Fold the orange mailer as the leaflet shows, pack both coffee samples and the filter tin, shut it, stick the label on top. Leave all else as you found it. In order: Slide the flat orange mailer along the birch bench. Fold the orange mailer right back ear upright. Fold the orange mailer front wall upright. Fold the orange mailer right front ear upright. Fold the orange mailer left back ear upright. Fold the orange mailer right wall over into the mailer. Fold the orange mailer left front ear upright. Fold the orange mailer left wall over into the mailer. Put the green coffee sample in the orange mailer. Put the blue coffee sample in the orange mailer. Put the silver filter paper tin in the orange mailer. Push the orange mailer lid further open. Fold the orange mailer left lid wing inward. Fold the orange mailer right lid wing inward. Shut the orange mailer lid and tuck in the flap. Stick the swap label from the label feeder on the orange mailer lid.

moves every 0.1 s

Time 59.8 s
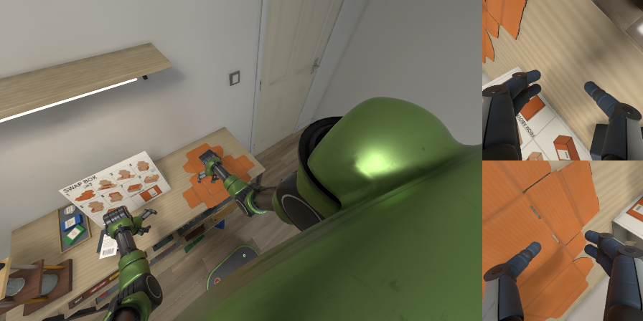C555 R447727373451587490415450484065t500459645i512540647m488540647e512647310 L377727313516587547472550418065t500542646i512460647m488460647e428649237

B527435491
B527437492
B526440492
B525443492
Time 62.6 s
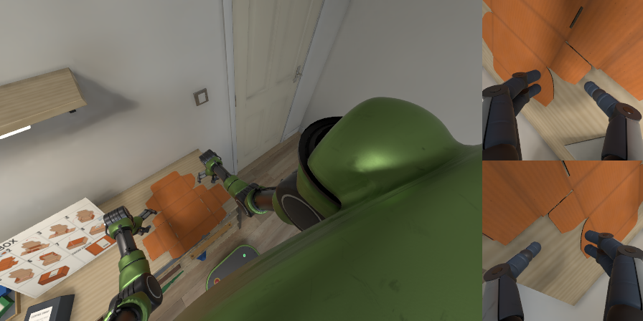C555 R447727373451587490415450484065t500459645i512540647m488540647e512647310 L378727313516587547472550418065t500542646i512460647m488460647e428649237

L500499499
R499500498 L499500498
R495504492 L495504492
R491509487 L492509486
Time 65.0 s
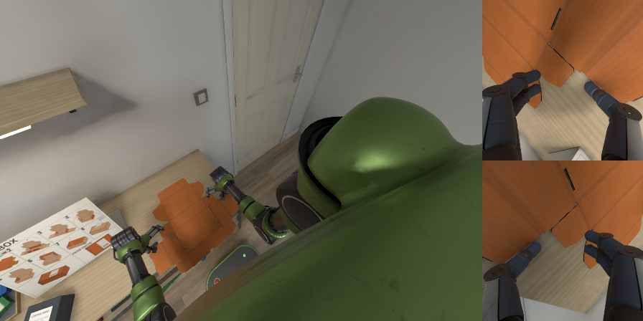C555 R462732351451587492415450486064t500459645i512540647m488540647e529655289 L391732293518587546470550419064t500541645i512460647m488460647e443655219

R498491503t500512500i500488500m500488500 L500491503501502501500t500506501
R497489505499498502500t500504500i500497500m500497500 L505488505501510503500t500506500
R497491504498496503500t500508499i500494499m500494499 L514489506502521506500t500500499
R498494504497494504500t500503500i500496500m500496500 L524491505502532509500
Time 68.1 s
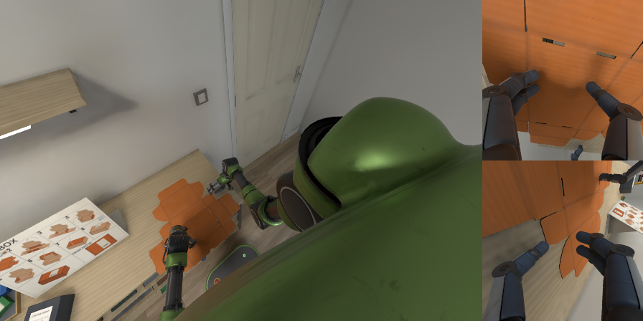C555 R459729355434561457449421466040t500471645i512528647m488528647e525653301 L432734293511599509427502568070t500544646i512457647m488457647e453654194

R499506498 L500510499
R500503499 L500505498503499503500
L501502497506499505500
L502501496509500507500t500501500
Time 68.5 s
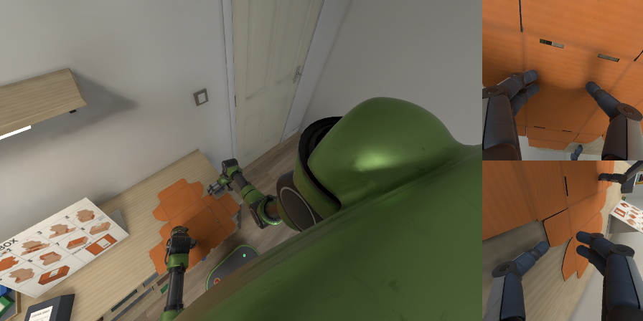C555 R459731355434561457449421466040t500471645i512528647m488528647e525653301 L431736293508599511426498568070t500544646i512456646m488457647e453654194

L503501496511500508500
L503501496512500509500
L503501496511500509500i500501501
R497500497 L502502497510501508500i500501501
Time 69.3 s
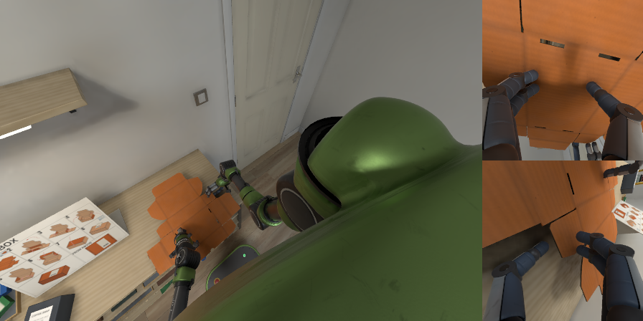C555 R455731352434561457449421466040t500471645i512528647m488528647e524653300 L432735292494596529429476566070t500545646i512457646m488457647e451652185

R484498487 L499503500501500500500
R488494490 L498504501496499497500
R492490492 L497505502492499494500
R493486494 L497506503490499492500i500501502
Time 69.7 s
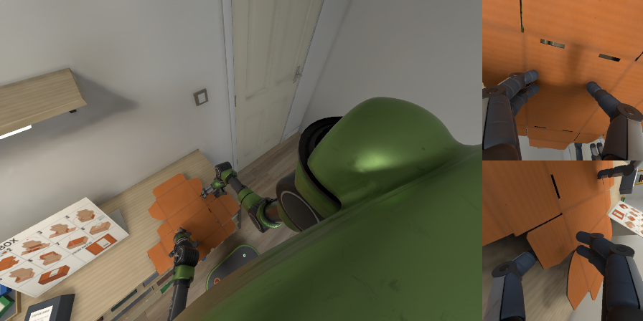C555 R450729348434562457449421466040t500471645i512528647m488528647e524653298 L432735292497597525428481566070t500545645i512457646m488457647e452652187

R492485493 L497506503490500491500
R489484491 L497506502490500491500
R487485489 L498506502490500491500
R485487487500499500500t500503500
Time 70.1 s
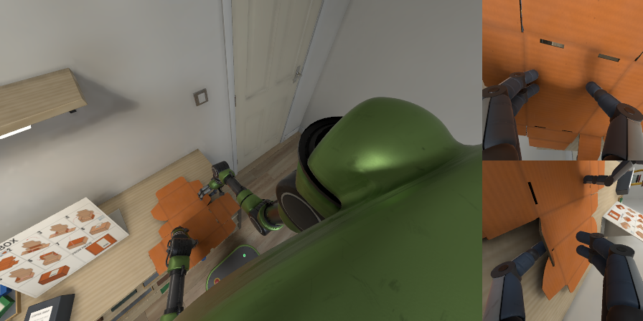C555 R447724345434562457449421466042t500469646i512528647m488528647e524654296 L431736293508599512426498568070t500544645i512457647m488457647e453654194

R484491486 L500505500497500497500
R483495485 L501507499
R483499484 L501508498
R483503485t500502499 L501509498i500502500
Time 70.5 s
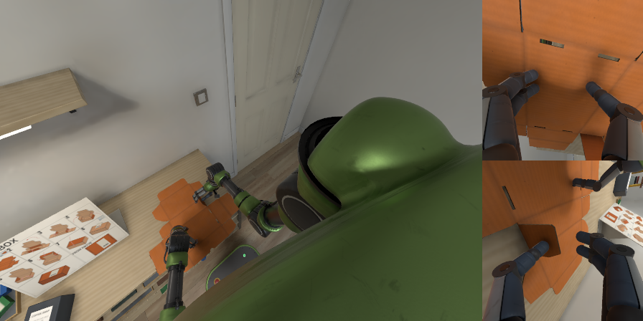C555 R441722340434562457449421466040t500471646i512528647m488528647e523654295 L431736293511599508427502568070t500544645i512457647m488457647e453654196

R484507486
R485510488
R487511490t500501500
R490511492
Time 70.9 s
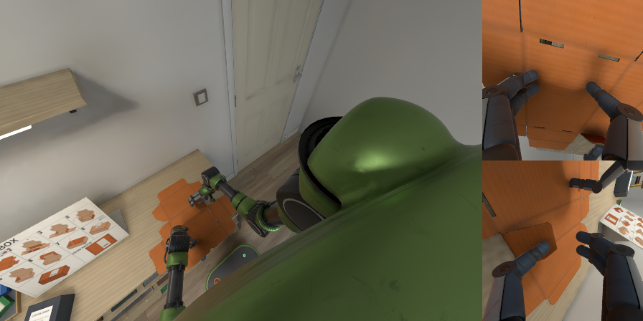C555 R435725336434562457449421466038t500472645i512528647m488528647e521653295 L431736294510599509426502568070t500544645i512456646m488457647e453654196

R493511494t500500501
R496509496
R497506497t500499501 Li500503502
Rt500498500
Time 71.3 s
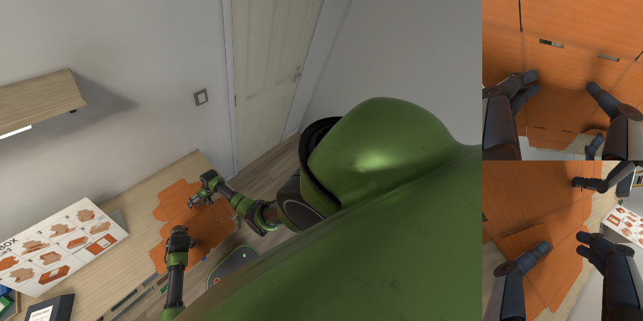C555 R433729334434562457449421466038t500472646i512528647m488528647e520653296 L431736294510599509427502568070t500544645i512456646m488457647e453654196

hold
R500500500 Li500503502
Li500504502
hold
Rt500498500
Lt500500501
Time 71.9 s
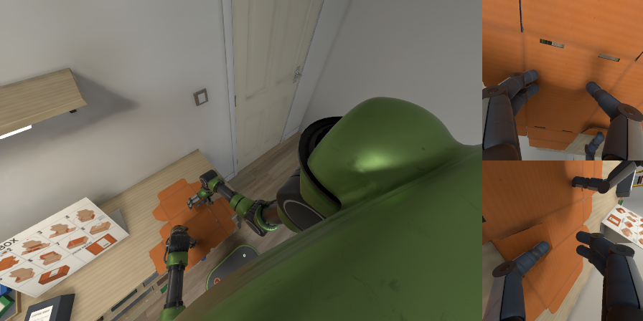C555 R433729334434562457449421466039t500471645i512528647m488528647e520653296 L431736294511599508427502568070t500544645i512456647m488457647e453654196

R500501501
hold
Lt500501501i500504501
hold
hold
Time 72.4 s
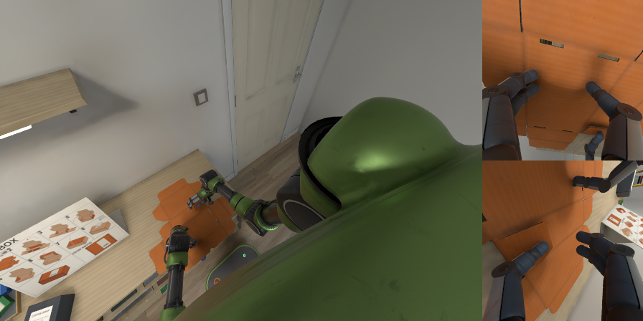C555 R433729334434562457449421466040t500471645i512528647m488528647e520653296 L431736294510599508427502568070t500544646i512456647m488457647e453654196

R505489505t500489500i500509500m500509500
R511479510t500486500i500510500m500510500
R518477517t500486500 Lt500501500
R524483520t500491500 Li500505501
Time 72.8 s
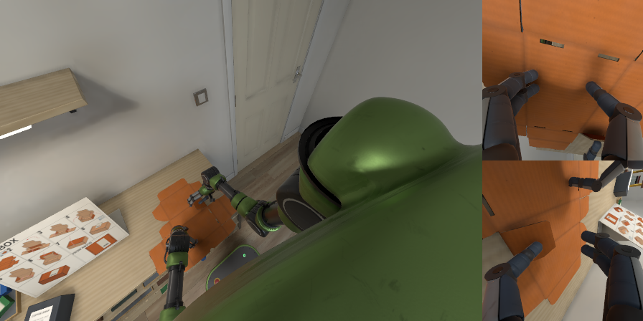C555 R436724337434562457449421466060t500459645i512536647m488536647e522653295 L431736294510599509427502568070t500544646i512457647m488457647e453654196

R526493522t500496500
R526502519500501498500t500503500 L501507499
R524510500502510491500t500505500 L500501499
R521515477505521483500t500505500 L500494500
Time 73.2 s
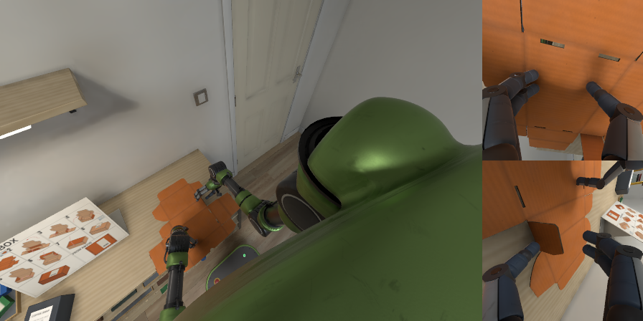C555 R446723343435564459445423467063t500458645i512537647m488537647e525654294 L431736293510599508427502568070t500545646i512457647m488457647e453654196

R517514454508529481500t500503500 L498489504
R515509442509531484500 L497487510i500501500
R516504434510530489500 L495489515t500499500i500497499
R517502432509529494500 L494492520
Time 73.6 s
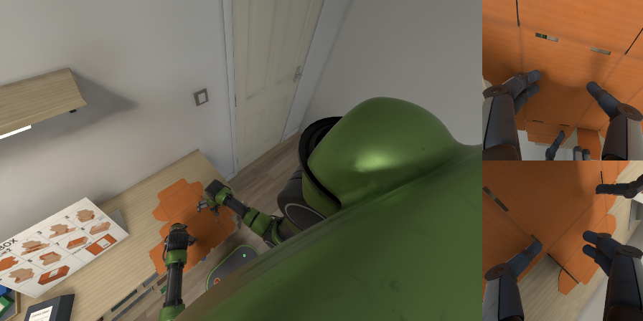C555 R452727325441580490421440485060t500460645i512538647m488538647e539656278 L431732296511599509427502568069t500545646i512460647m488457647e453655197

R519499432508527499500 L493495523
R521498433507525503500 L493497525
R523497435504522507500 L493499524i500499500
R525498438502520510500 L494501522
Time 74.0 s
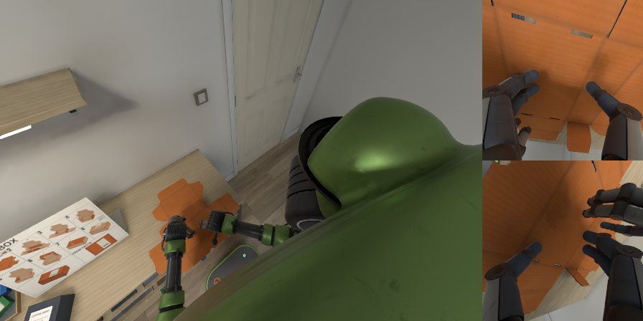C555 R458727302441579517420440504060t500460645i512538647m488538647e559652276 L428731305511599509427502568070t500544646i512458647m488457647e451655206

R526501443499519511500 L494503520
R526506450497517512500 L495506517
R523514462496515512500 L497511510
R518522474497513513500 L499515504
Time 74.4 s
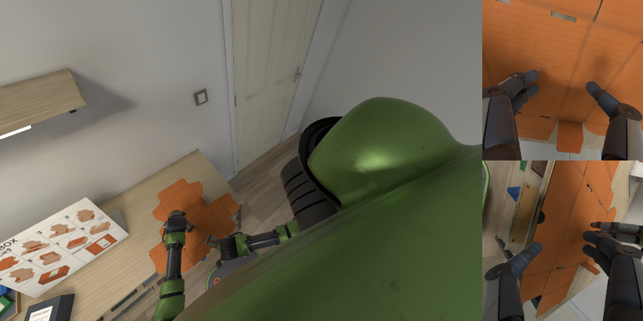C555 R467728284436571530432429521060t500460645i512538647m488538647e570649288 L426733311511599509427502568070t500544646i512457647m488457647e450656213

R511526487498511512500 L500517500
R504525497499509511500 L500515500
R493516509 L501512498
R485507518500502503500
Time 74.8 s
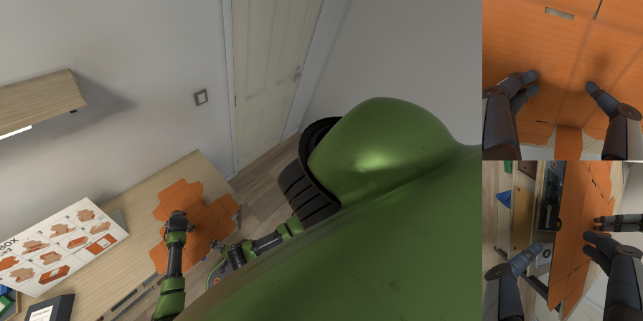C555 R469736283431562537445421529060t500460645i512538647m488538647e569648294 L425736313510599509426501568069t500543645i512455646m488457647e449656215

R482499522 Lt500502500i500502501
R484495520
R490489512 Lt500502500i500502502
R495484505 Li500503502
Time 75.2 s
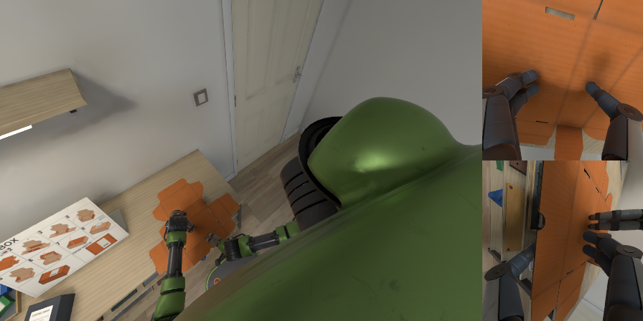C555 R464735289431562537446421529061t500460645i512538647m488538647e569649287 L425736313510599509426501568070t500543645i512456645m488457647e449656215

R497478503
R496475504t500503500
R493474508 Lt500502501
R490475511t500505500 Li500503503
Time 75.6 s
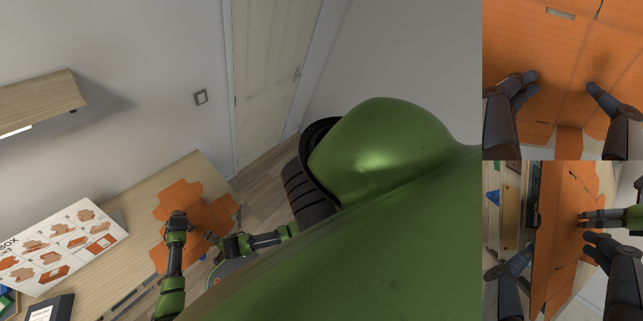C555 R462727290431561537446421529063t500457646i512538647m488538647e571648287 L425736312510599509426502568070t500543645i512456645m488457647e449656215

R488477514 Lt500503501
R485480517t500508500
R482485520t500509499
R481489522t500510499 Li500503502
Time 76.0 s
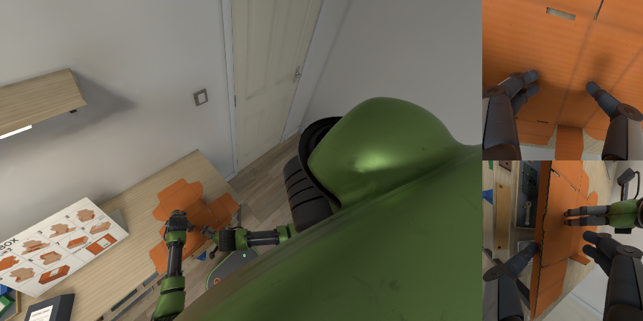C555 R458720296431562537446421529064t500456646i512538647m488538647e570649282 L425736313510599508426502568070t500544645i512457646m488457647e449656216

R480494522t500511499
R481499521 Lt500502501
R483504519t500509499
R487506516t500508499
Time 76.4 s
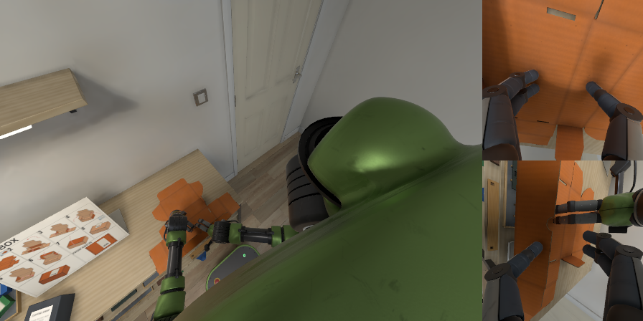C555 R452719303431562537446421529059t500462645i512538647m488538647e564651278 L425736313510599508426502568070t500544646i512457647m488457647e449656216

R495504510
R504500504t500504500
R520499499500495500500t500502501
R535502499500490500500t500500501
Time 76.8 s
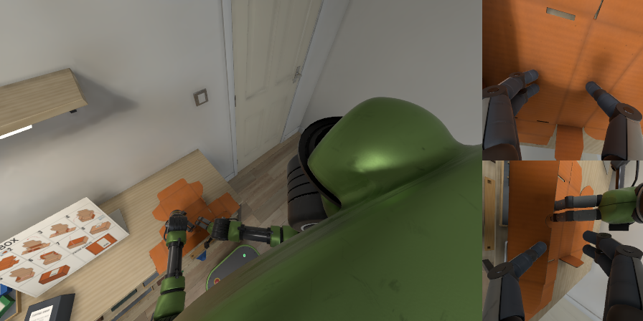C555 R453719305430562536445421529053t500467645i512538647m488538647e565651277 L425736313510599509426502568070t500544646i512457647m488457647e449656216

R549508503500483500500t500497501
R555513509500479500500t500496501 Lt500503500
R554516515500477497500t500496500
R548517519500478494500t500496500
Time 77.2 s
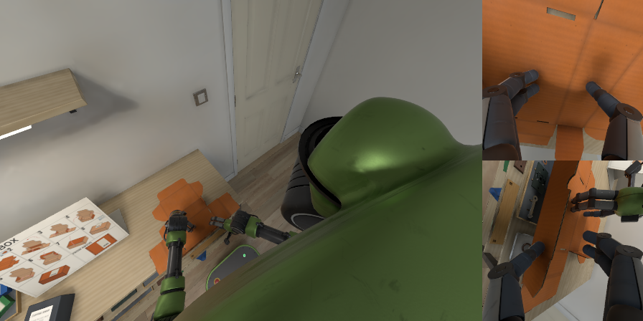C555 R471723306424562519439422515057t500464646i512538647m488538647e573645260 L425736312510599508426502568070t500544646i512457647m488457647e448656215

R530510521500481494500 L500512498
R509499522500484496500
R490491522500485498500
R479489520500484499500
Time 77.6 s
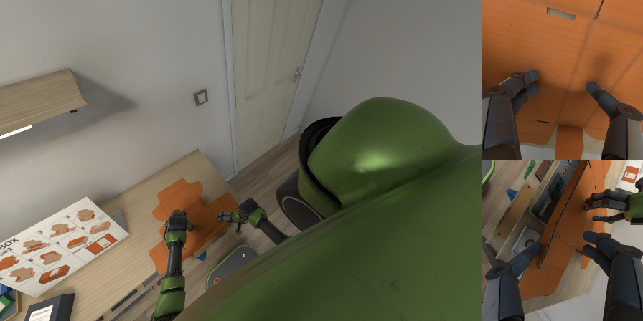C555 R478724313425566502434425502060t500461646i512538647m488538647e562647251 L425736313511599508426502568070t500544646i512457647m488457647e449656216

R474490514500482499500
R472490507500480499500
R472491498500478500500
R474492491500476500500 Li500503501
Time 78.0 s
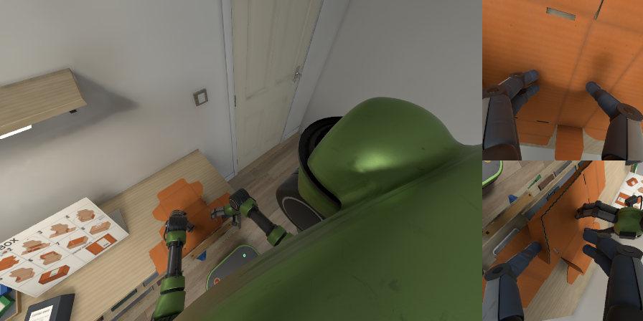C555 R469720316427567484435426486061t500459646i512538647m488538647e555651260 L425736313510599508426502568070t500544645i512457647m488457647e449656216

R477495483500475500500t500502500
R481497478500475500500t500503500
R486500475500479500500
R489502475499485500500
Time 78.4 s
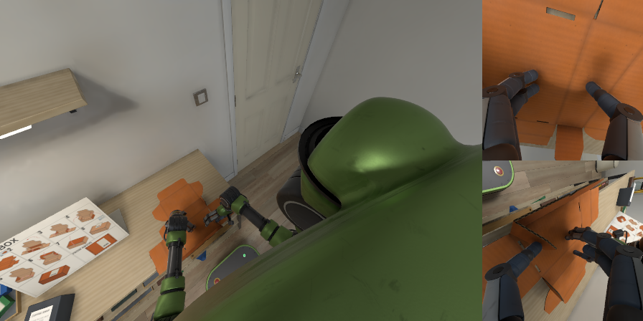C555 R462718308435567464442426467060t500460646i512538647m488538647e552653267 L425736312510599508426502568070t500544645i512456646m488457647e449656215

R493506475499491500500t500502499
R496508477499494500500
R499509481500496500500
R500508485
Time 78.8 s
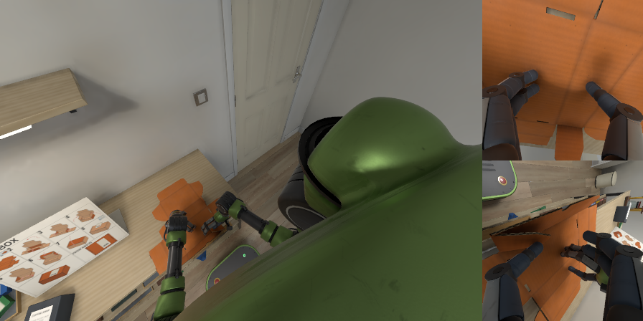C555 R461721299439567458445426461058t500462645i512538647m488538647e554653268 L425736313510599509426502568070t500544645i512456646m488457647e449656215

R501506490500499500500 Li500504502
Rt500500501
R499497507499501500500t500499501 Lt500504501
R498491518499502500500
